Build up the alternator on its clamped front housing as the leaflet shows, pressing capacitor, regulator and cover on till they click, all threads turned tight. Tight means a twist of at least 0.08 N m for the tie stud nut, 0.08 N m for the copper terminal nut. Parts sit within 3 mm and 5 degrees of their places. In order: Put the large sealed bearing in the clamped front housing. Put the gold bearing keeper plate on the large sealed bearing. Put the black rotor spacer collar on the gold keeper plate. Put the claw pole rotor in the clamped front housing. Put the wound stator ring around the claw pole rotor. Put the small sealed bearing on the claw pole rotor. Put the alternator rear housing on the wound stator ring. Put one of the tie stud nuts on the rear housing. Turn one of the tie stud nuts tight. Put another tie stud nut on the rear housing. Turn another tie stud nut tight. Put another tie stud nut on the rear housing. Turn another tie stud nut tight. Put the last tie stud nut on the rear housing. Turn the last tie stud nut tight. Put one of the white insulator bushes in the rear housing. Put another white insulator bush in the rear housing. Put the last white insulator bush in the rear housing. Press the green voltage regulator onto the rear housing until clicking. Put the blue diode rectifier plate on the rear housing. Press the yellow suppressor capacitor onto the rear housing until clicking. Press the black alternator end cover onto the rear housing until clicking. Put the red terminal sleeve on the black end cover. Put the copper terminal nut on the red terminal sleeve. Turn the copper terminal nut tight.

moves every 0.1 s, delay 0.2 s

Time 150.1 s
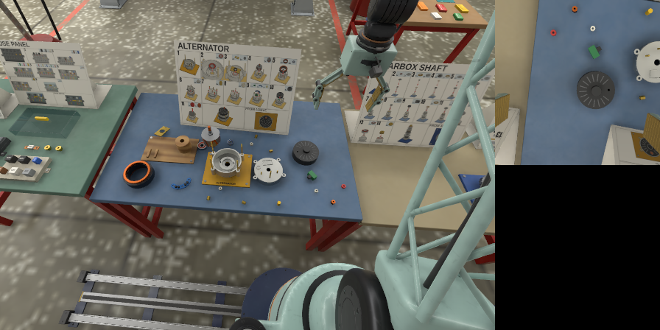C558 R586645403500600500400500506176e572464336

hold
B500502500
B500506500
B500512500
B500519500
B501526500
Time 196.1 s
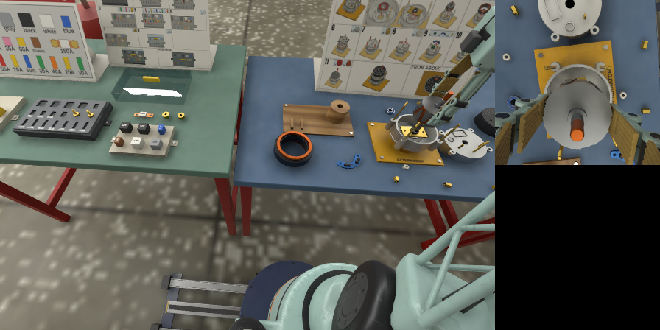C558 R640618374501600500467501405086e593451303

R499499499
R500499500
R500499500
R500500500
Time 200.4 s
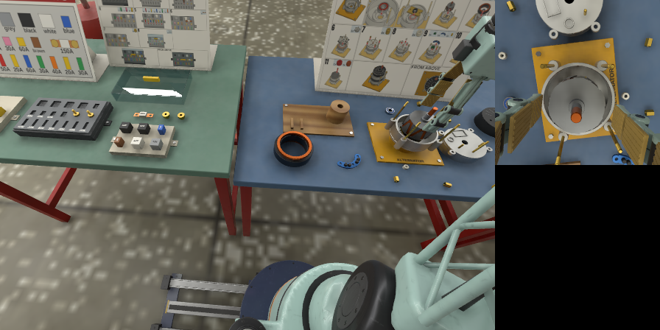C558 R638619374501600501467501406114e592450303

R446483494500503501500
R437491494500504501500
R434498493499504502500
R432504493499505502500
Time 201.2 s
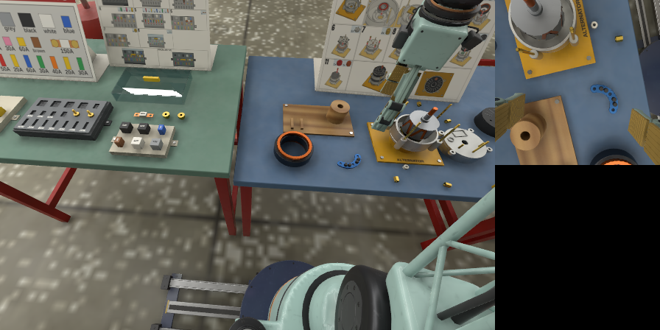C558 R590614369503600501456502410144e566442291

R435518492500504504500
R435521492499504504500
R437523493500504504500
R443526493500504504500
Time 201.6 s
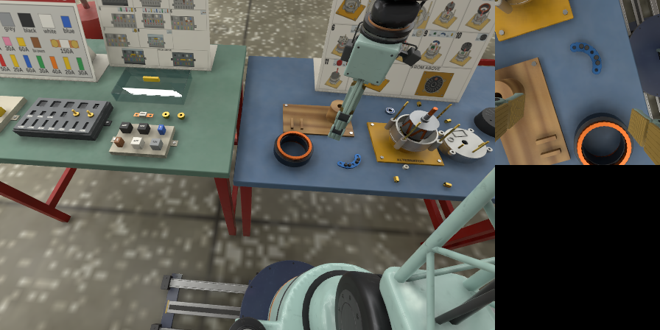C558 R563621366503600500450502413144e556442294

R450526493500503504500
R462526495499502504500
R473523496500502504500
R485519498
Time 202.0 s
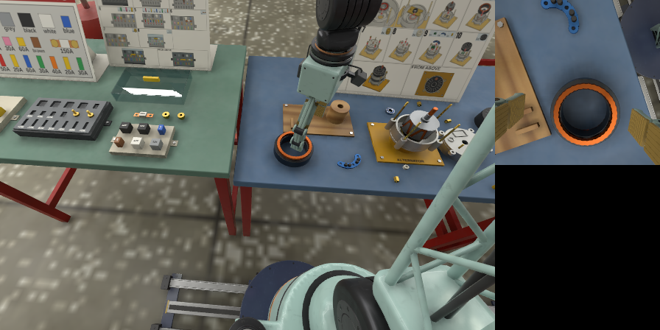C558 R543631363503600500446502416144e547445303

R492513498
R498507500
hold
hold
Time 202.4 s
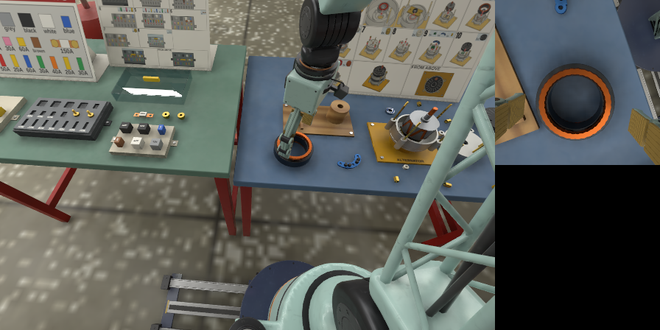C558 R538637362501600500445501416144e545448308

hold
R500505500500504500500
R501512501499508500500
R501522502499511501500
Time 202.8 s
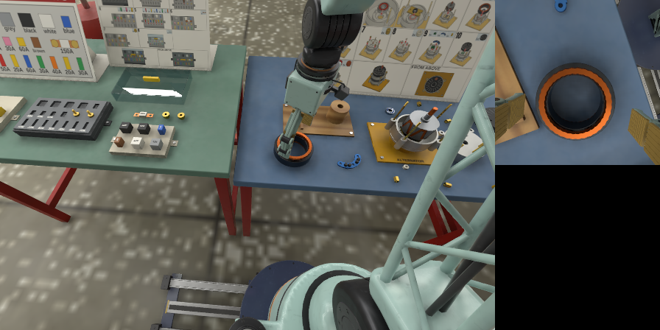C558 R538638363500600501444500417144e545448309

R501528502500512501500
R501528501500509500500
R500524500
R500517500
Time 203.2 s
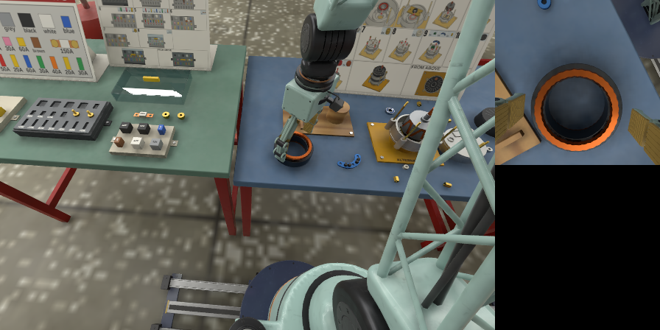C558 R539648363499600499432499427144e544454320

R500510499501500500475
R500504500
hold
R500500500
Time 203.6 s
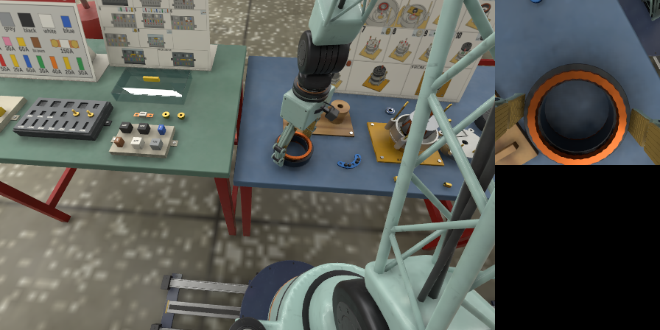C558 R539653363499600500431499428143e544457326

hold
hold
hold
hold
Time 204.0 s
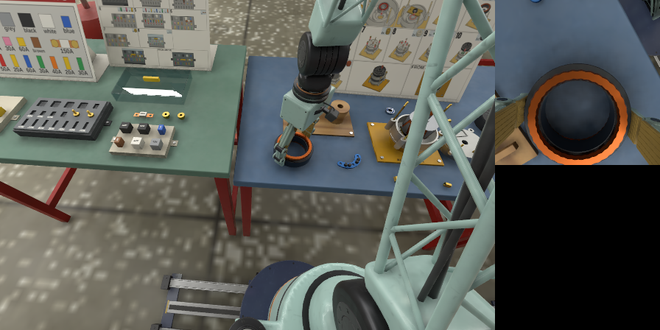C558 R539653363499600500431499428131e544457326

R500494500
R501487501
R504475503500499500500
R510466506
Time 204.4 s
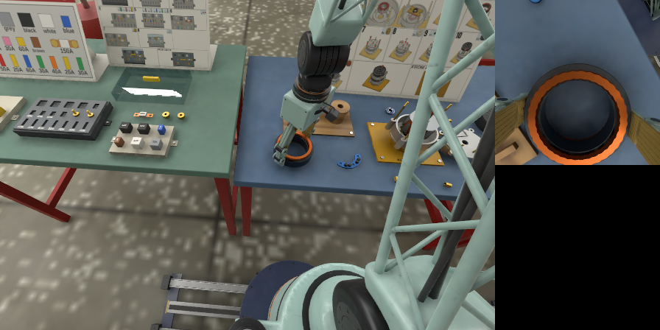C558 R539652363499600500431499427131e544456324

R521460513500498500500
R533456520500497500500
R542458524500496500500
R547463526501495499500
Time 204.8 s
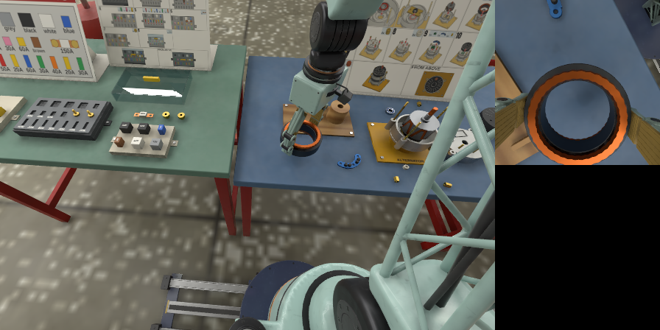C558 R547637368499600499434498425131e550449312

R550469525502495498500
R552469523501495498500
R554470521501495498500
R556472519501494498500
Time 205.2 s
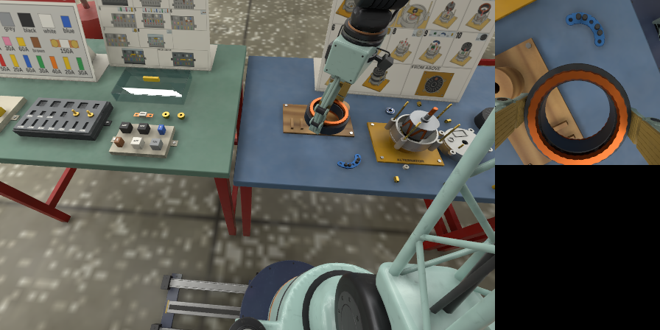C558 R567623378497600499440498420131e561447306

R557474515501494498500
R558475512501494498500
R559476508501494498500
R561477503501493497500
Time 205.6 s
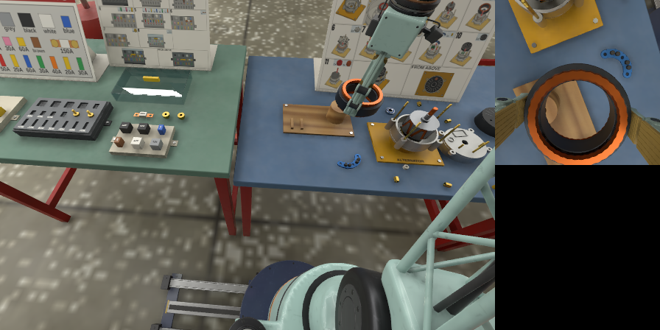C558 R590613385497600499447498415131e570446303

R562479497501493497500
R561481492500493498500
R558485487500493498500
R555488483500493498500
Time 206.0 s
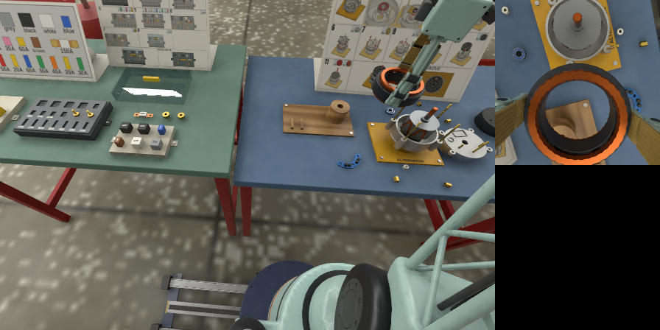C558 R615605384497600500457499410131e580447300

R548494481500494497500
R539499480499495497500
R527506484499496497500
R517512489
